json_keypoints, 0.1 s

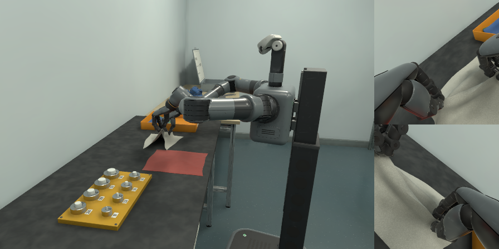R 612 -9 29, -3 8 -100, 95 32 0, 0, tips 17 44 121, 24 56 124, 6 57 123, -13 53 121. L 583 134 102, 5 -7 -100, -99 -13 -5, 0, tips 17 -40 122, 24 -48 124, 6 -48 125, -13 -48 121. Base. Camera -72 1352 523, 37 -89 -28, -92 -39 2
{"right": {"points": [615.3, -19.2, 148.1, 602.8, -12.5, 28.5, 621.7, -6.1, 28.6], "thumb": [16.6, 43.6, 121.4], "index": [24.3, 56.0, 124.1], "middle": [5.6, 56.8, 123.2], "ring": [-13.1, 52.8, 120.9]}, "left": {"points": [576.8, 142.6, 221.7, 573.4, 133.0, 101.7, 593.2, 135.5, 102.6], "thumb": [17.2, -39.7, 121.9], "index": [23.5, -47.8, 124.1], "middle": [5.6, -48.4, 125.2], "ring": [-12.6, -47.8, 121.1]}, "base": [0.0, 0.0, 0.000]}

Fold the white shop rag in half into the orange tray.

{"right": {"points": [616.9, -23.0, 161.9, 604.5, -16.3, 42.3, 623.4, -9.9, 42.4], "thumb": [19.9, 62.4, 112.4], "index": [23.3, 43.1, 119.0], "middle": [5.6, 51.9, 121.1], "ring": [-13.2, 52.8, 120.9]}, "left": {"points": [577.0, 143.6, 224.5, 573.6, 133.0, 104.6, 593.4, 135.3, 105.5], "thumb": [19.6, -60.0, 113.0], "index": [22.7, -33.6, 117.6], "middle": [5.6, -39.5, 120.4], "ring": [-13.0, -47.9, 121.1]}}
